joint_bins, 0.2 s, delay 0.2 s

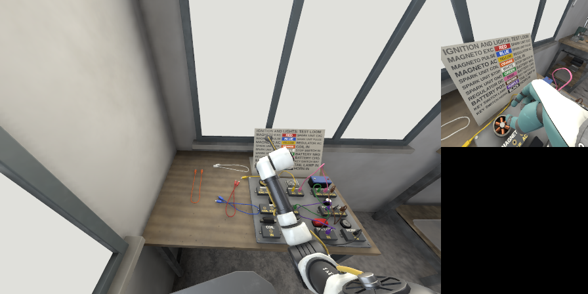R joints 16 20 101 -12 -86 85, 519 -422 200, 45 10 -89, 20 -98 0, 9, tips 16 30 124, 16 64 125, 6 43 74, -10 40 66, -21 39 59. Torso joints 443. Base. Camera 74 -26 738, 75 -20 -63, -25 -97 0

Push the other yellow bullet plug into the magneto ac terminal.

141 126 107 155 142 71 22 128 128 128 128 128 128 128 128 128 128 128 128 128 128 128 128 128 128 128
